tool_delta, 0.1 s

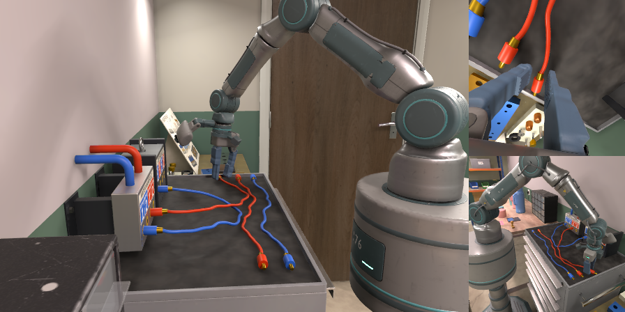R -60 354 1161, -11 99 -7, -87 -13 -47, 28. Camera 1336, 0 24 97, 100 0 0

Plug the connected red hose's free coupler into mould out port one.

R500499508500500500500
